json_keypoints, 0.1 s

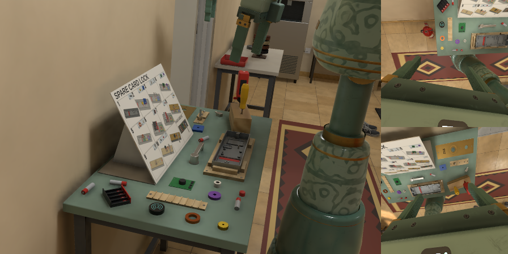R 513 -224 449, 1 -1 -100, 8 -100 1, 110. L 297 394 452, 15 -4 -99, -26 -97 0, 110. Base. Camera 208 1251 613, 21 -90 -37, -96 -26 8
{"right": {"points": [511.9, -222.7, 569.1, 508.0, -158.9, 448.5, 517.9, -288.6, 449.7]}, "left": {"points": [278.4, 399.2, 570.4, 280.2, 331.5, 451.9, 313.8, 457.0, 451.9]}, "base": [0.0, 0.0, 0.000]}

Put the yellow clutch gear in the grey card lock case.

{"right": {"points": [511.9, -223.5, 566.7, 508.1, -159.7, 446.1, 518.0, -289.3, 447.3]}, "left": {"points": [278.5, 398.5, 568.0, 280.2, 330.7, 449.5, 313.8, 456.3, 449.5]}, "base": [0.0, 0.2, 0.000]}
